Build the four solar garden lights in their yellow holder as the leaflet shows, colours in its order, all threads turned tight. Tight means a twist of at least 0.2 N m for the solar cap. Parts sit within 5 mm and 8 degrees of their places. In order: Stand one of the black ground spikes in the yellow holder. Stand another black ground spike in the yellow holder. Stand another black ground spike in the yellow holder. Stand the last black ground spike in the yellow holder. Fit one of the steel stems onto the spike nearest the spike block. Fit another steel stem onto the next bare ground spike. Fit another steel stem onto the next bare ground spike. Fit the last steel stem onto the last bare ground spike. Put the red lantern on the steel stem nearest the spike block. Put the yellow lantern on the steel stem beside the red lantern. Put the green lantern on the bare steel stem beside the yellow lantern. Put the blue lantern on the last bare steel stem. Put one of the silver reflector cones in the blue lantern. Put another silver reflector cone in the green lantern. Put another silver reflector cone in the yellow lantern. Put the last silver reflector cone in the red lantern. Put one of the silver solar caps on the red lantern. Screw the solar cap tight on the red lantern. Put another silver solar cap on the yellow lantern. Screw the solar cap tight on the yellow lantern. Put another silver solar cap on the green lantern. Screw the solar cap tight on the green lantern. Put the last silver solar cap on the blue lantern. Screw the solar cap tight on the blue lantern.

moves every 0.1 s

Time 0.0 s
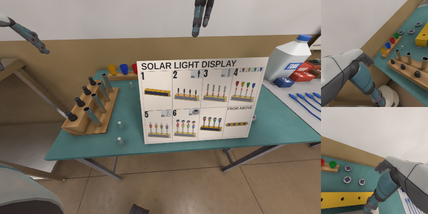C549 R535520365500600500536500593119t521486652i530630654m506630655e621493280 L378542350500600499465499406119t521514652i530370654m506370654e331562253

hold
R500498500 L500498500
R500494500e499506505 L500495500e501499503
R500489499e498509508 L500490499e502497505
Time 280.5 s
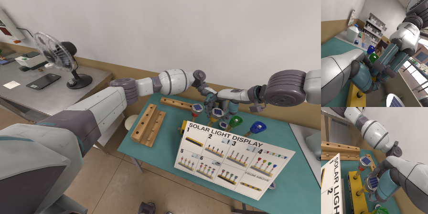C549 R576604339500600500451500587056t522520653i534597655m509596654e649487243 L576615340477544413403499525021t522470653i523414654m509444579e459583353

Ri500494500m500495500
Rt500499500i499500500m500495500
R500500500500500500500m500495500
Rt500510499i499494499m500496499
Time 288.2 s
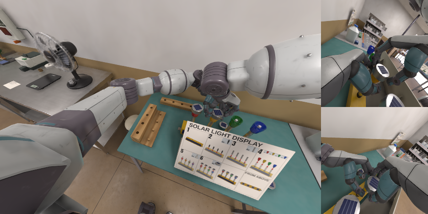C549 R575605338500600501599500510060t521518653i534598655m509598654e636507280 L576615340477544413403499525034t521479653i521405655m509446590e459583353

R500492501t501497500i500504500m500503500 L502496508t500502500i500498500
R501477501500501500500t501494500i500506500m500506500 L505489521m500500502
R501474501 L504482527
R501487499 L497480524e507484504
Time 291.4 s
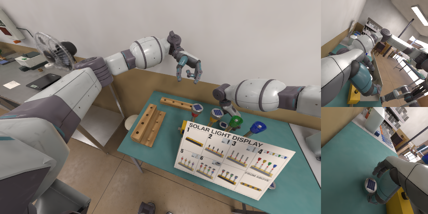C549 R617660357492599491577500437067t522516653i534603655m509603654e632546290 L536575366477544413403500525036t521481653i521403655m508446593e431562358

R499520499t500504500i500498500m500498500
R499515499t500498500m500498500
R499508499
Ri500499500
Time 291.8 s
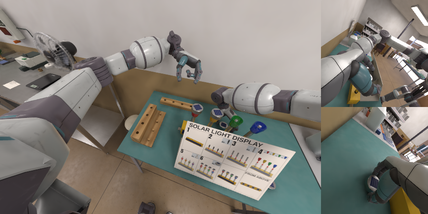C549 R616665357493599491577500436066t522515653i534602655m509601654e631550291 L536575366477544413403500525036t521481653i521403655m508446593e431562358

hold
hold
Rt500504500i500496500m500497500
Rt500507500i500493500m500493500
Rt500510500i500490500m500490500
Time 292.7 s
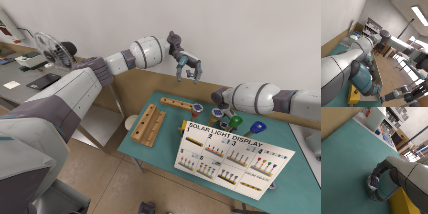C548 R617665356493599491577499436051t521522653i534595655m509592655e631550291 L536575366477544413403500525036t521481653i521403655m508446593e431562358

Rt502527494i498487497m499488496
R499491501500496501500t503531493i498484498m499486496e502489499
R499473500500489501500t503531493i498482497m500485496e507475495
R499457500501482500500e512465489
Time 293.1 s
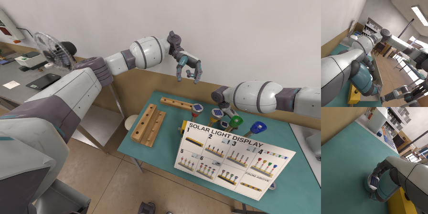C549 R616660356493599490582500442048t522524653i534595655m508590654e632545290 L536575365477544413403500525036t521481653i521403655m508446593e431562358

R499452498500476500500e514461486
R498452497500473500500t502531492e514461484
R498453496500473500500e515462480
R497452497500473500500e514462478
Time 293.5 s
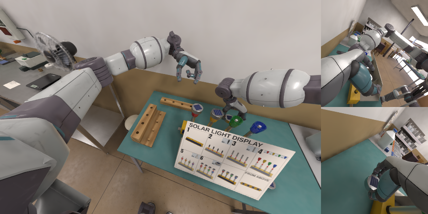C549 R616640356498599489597500477048t522524653i534595655m509590654e639528283 L536575366477544413403500525036t521481653i521403655m508446593e431562358

R496453495499473501500e514464475
R494454493499472501500e514467473
R493452491500472500500
R492455489500473500500e521485463 L507503498
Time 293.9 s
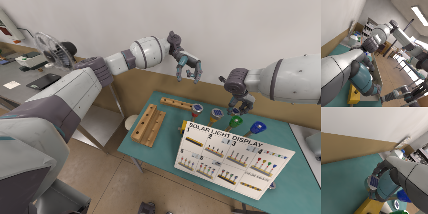C549 R613619353503599488598500519048t522524653i534595655m509590654e645514271 L536575366477544413403500525036t521481653i521403655m508446593e431562358

R492454488500473501500 L521508497
R492456486500473501500 L535514495
R490457484500473501500 L544517494e537507501
R486460480500473501500 L547520492e540506500
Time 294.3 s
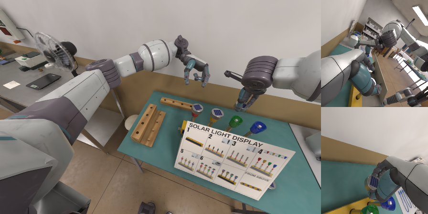C549 R609600347507599490582499557048t522524653i534595655m509590654e653507253 L549580364477543413403500526036t521481653i521403655m508446593e442565359

R483463475500473501500 L547520491e542507498
R481476471500473501500 L547521491e542509496
R480493470500473501500 L547521490e543508495
R485510475499475501500 L548523489e543508493
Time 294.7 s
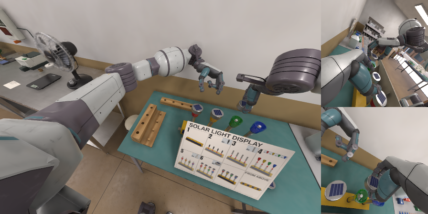C548 R602590336511599494553499585048t522524653i534595655m509590654e659506235 L570589360477543413403500526036t521481653i521403655m508446593e462568358

R492519485499480501500 L548522489e543507491
R497522494499487502500 L546523488e543507489
R499517499500494502500 L544523487500499499500e543507487
R499509500 L541523484e539507486
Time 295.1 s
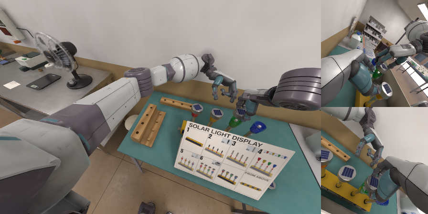C549 R599597331512599496533500594048t522524653i534595655m509590654e662511229 L589598355477543413403500526036t521481653i521403655m508446593e481571353

R499504499 L536523481
L527522479
L516517480
L507511485
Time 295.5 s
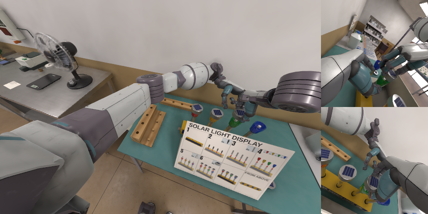C549 R599598331511599496534500594048t522524653i534595655m509590654e662511229 L602607346477543413403501525036t521481653i521403655m508446593e491576348

L501505494
hold
L500500500
hold
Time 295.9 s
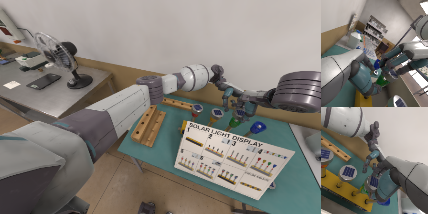C549 R599598331511599496534500594048t522524653i534595655m509590654e663511229 L602608345478543413403501525036t521481653i521403655m508446593e491577348

hold
L498504492
L497508484t500499500i500501500
L495511479e484509503
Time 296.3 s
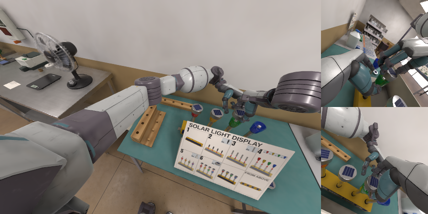C549 R599598331511599496534500594048t522524653i534595655m509590654e662512229 L602610341478543413403501525036t521481653i521403655m508446593e488579348

L495510480
L495510481
L496509481
L497506488
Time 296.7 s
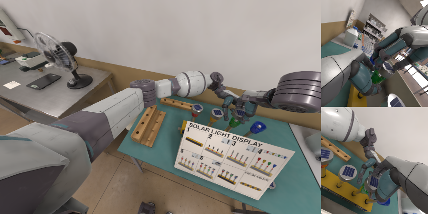C549 R599598331511599496534500594048t522524653i534595655m509590654e662512229 L599614333478543413403501525035t521480653i521404655m508446593e482583349

hold
Rt501531492i498482497
Lt500499500i500502500
Lt500495500i500506500
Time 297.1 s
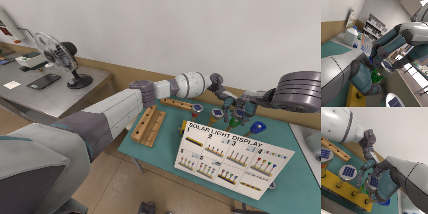C549 R599598331511599496534500594048t521524653i534595655m509590654e662512229 L599615332478543413403501525035t521480653i521404655m508446593e481584349

Lt500492500i501509500
Lt500489500i501511500
Lt500490500i501511500
Lt500502500i500502500
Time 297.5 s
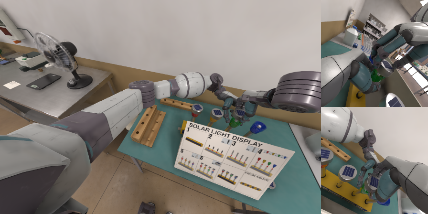C549 R599598331511599496534500594048t521524653i534595655m509590654e662512229 L599615332478543413403501525023t521472653i522412655m508446593e481584349

Lt501492498i502512497m500500498
Lt502479494i503523493m500501496
Lt503468491i505529490
Lm500500496
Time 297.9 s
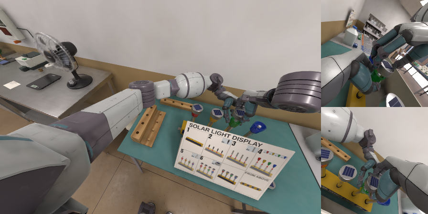C549 R599598331511599496534500594048t521524653i534595655m509590654e662512229 L599615332478543413403501525021t521472653i523415654m508447590e481584349

Lt503468491i505530490m500500496
Lm500500496
Lt504468491m500500496
R500501500
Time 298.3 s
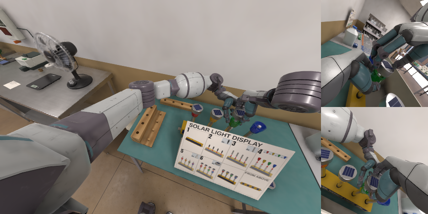C549 R599598331511599496534500594048t521524653i534595655m509590654e662512229 L599615332478543413403501525021t521472653i523416654m509446585e481584349

R500507497 Lm500500496
R500512494501499500500e504515495
R500510495e505517494 Lm500499497
R501506498501500500500e503512497
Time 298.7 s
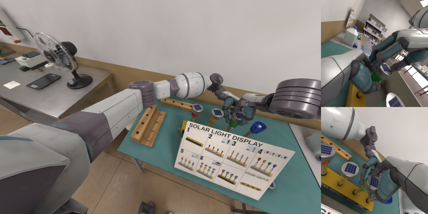C549 R599602330511599497533499594048t521524653i534595655m509590654e664516227 L599615331478543413403501525021t521472653i523416654m509446581e481584349

R501505500e501508500
R500508500 Li505529491m500499498
hold
L500500500
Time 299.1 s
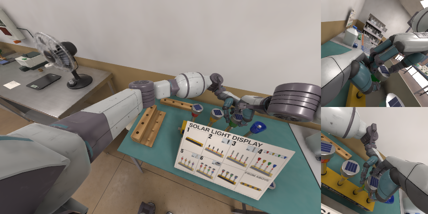C549 R599604330511599497533499594048t521524653i534595655m509590654e664518227 L599615332478543413403501525022t521472653i523415655m509445579e481584349

R500500500
hold
hold
R499501500500521500500t503531492
R499501500500543500500e484491554
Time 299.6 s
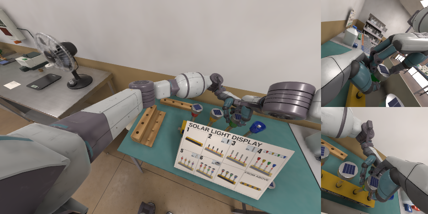C548 R599604330509599496552499585048t520524653i534595655m509590654e663518232 L599615332478544413403500525021t521471653i523415655m509444578e481584349

R497501501499553499500
R497501502499555499500e474494566
R497501501499555499500
R498501500498552499500t503525494i498486497m500489497e473491551
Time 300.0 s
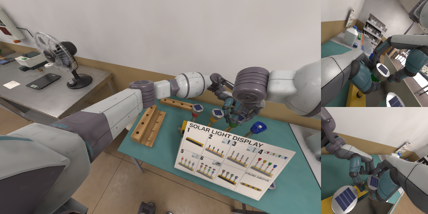C549 R598604329502600491598500522048t520524653i534595655m509590654e655516255 L599615331478543413403500525022t521471653i523415655m509444578e481583348

R499501499498535499500t501510498i499495499m500496499e478484534
Rt500499500i500501500m500500501
Rm500501500
Ri500501500
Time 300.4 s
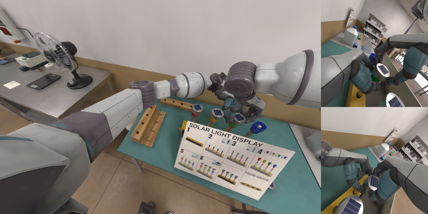C549 R598605329501599489600499501052t520522653i534597655m508592655e649512264 L599615331478543413403501525022t521471653i523415655m509444578e481583349

Rt501500500m500501499
R500500501500500500500t500498500i500502500m500502500 Lt505469491
Rt500496500i500504500m500504500
R500500500501498500500t500497500i500503500m500503500
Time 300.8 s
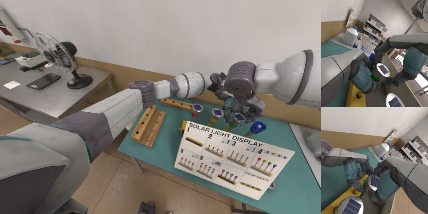C549 R598605329501599489600499502057t520519653i534599655m508595654e649512264 L599615331478543413403501525022t521471653i523415655m509444578e481584349

R501500499505480502500t501495500i500506500m500507500
R504499499510459504500i500507500m500505500e528503446
R504498498509448505500e531505431
R503498498505445503500i500506500e528507428
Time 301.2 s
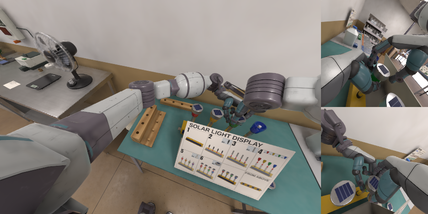C549 R598604330500600498582501557067t521516653i534605655m508600654e657513247 L599615332478543413403501525022t522471653i523415655m509444578e481584349

R502499500502447502500i500502500
R501501501501450501500i500498500m501500500
R501501502501455501500i500495500e514513445
R501499502502459502500i500495500m501502501
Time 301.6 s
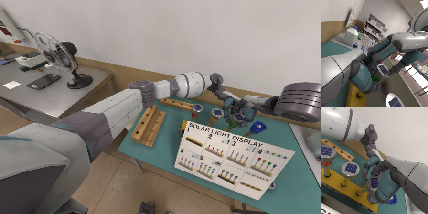C549 R599604330502600499525501597066t521515653i534603655m509600654e665518223 L599615331478543413403501525022t522471653i523415655m509444578e481583348

R501499501501462503500i500496500e504505468
R501499501501466502500
R501499501501470502500
R501500501500472502500
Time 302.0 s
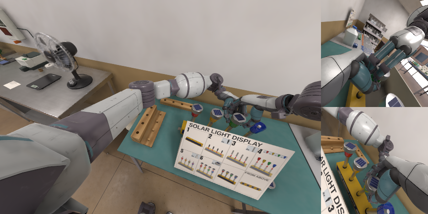C548 R599604330501600499476501597065t521515653i534600655m509601655e666519214 L599615332478543413403501525022t522471653i523415655m509444578e481584349

R501500502500473501500
R500500502500473501500e501507502
R500500502500472501500e503519503
R500500501500472501500e503525506
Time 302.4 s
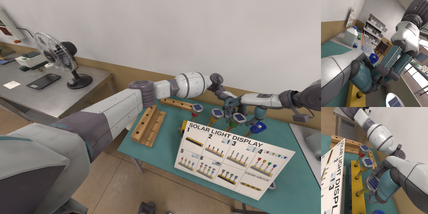C549 R599604331501600500439501579065t521515653i534600655m509601655e667522214 L599615331478543413403501525022t522471653i523415655m509444578e481583349

R500500501500472501500
R500500501500469501500
R499500502500465501500
R498500501499461501500
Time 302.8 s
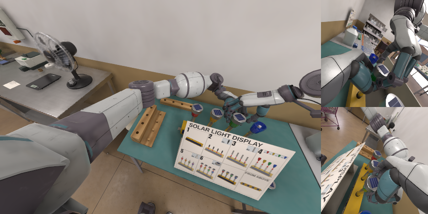C549 R599604331501600501409500542065t521515653i534600655m509601655e666528220 L599614331478544413403501525022t522471653i523415655m509444578e481583349

R498500501499455500500
R498501501499449500500e489503552
R498501501498446500500
R497500501498445500500e482499557
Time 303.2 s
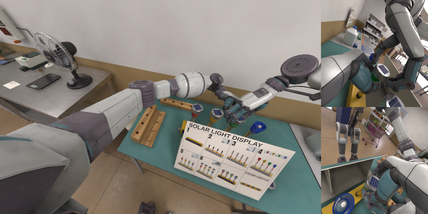C549 R598604331500600502405500468065t522516653i534600655m509601655e663531239 L599615331478543413403501525022t522471653i523415655m509444578e481583349

R497500500499445499500
R498500500499445499500t500501500i500499500m500498499e478490551
R499500499498445499500m500499499e477486547
R499499499499444498500t500508500i500496500m500496499e478488540
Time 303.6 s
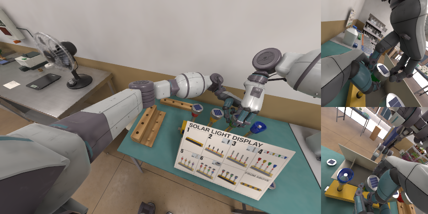C549 R598604330498600501458500409063t522516653i534600655m509599654e654528259 L599615331478543413403501525022t522471653i523415655m509444578e481584349

R499499499500445498500t500501500i500499500m500499500
R499499499499448498500t500503500i500496500m500496500e482480526
R499500498499465498500t500504500i500494500m500494500e486475517
Rt500508500i500491500m500491500
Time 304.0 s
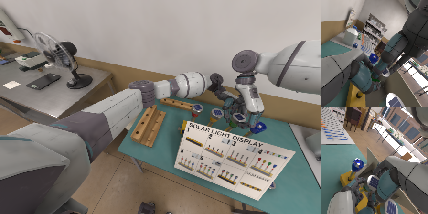C549 R597604330499600500518501402053t522521653i534595655m509594654e648522269 L599615331478543413403501525022t522471653i523415655m509444578e481584349

Rt500503500i500499500m499500500 Lt505469491
Rt501513498i499495499m499498499
Rt502525495i498489498m499493497
R500500501500502500500t502529493i498484497m500488497
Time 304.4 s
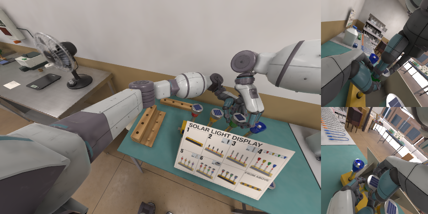C549 R597604330500600500517500402049t521525653i534595655m508592653e647521269 L599615331478543413403501525022t523471653i523415655m509444578e481584349

R500500501500520500500
R500500501500542500500t503530493i499480497m500486497e509506487
R502501501500554500500i498480496
R502501501500556500500e518506470
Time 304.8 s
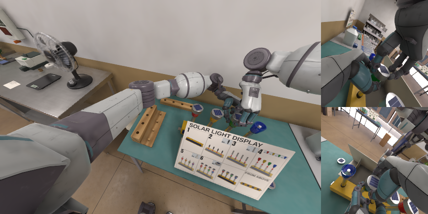C549 R597604331501600501458501409048t521524653i534594655m509591654e651523264 L599615332478543413403501525022t522472653i523415655m509444578e481583348

R502501500500556501500e520505463
R502499501500557501500
R502499501501557501500e522504448
R502501499501556502500e520501445
